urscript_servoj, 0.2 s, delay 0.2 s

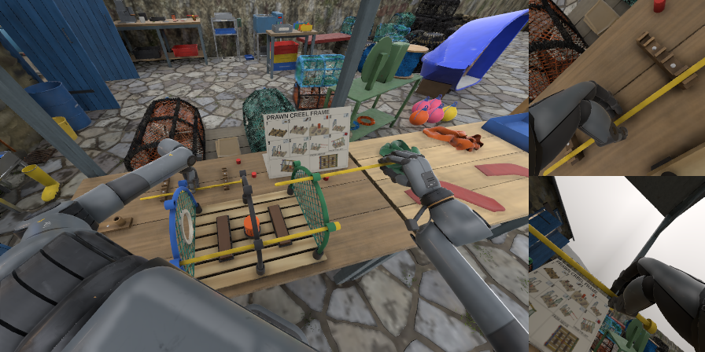R joints 13 49 -28 104 -1 12 46, 634 -142 279, 68 54 -49, 33 37 87, 4, tips 17 35 124, 24 57 124, 6 55 125, -13 54 121. L joints 0 65 -11 89 60 -74 43, 442 529 27, -40 -31 -86, -69 -53 50, 27, tips 17 -25 123, 25 -67 124, 6 -70 125, -15 -69 121. Torso joints 704. Base. Camera 122 33 658, 61 28 -74, 42 -91 0
servoj([0.2272, 0.8544, -0.4878, 1.8075, -0.0116, 0.2117, 0.8027]) # right
rq_move(244) # right
set_thumb([0.017, 0.035, 0.124]) # right
set_index([0.024, 0.057, 0.124]) # right
set_middle([0.006, 0.055, 0.125]) # right
set_ring([-0.013, 0.054, 0.121]) # right
servoj([-0.0037, 1.1275, -0.1941, 1.5567, 1.0421, -1.2977, 0.7438]) # left
rq_move(184) # left
set_thumb([0.017, -0.025, 0.123]) # left
set_index([0.025, -0.067, 0.124]) # left
set_middle([0.006, -0.070, 0.125]) # left
set_ring([-0.015, -0.069, 0.121]) # left
set_torso([0.704])
set_base([0.000, 0.000, 0.0000])

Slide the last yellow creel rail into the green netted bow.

servoj([0.1547, 0.7777, -0.4960, 1.9457, -0.0732, 0.0956, 0.7608]) # right
rq_move(255) # right
set_thumb([0.020, 0.056, 0.116]) # right
set_index([0.023, 0.048, 0.121]) # right
set_middle([0.006, 0.047, 0.121]) # right
set_ring([-0.013, 0.051, 0.120]) # right
servoj([-0.0022, 1.1279, -0.1946, 1.5570, 1.0417, -1.2987, 0.7450]) # left
rq_move(182) # left
set_thumb([0.017, -0.025, 0.124]) # left
set_index([0.025, -0.069, 0.124]) # left
set_middle([0.006, -0.069, 0.125]) # left
set_base([0.000, 0.000, 0.0002])
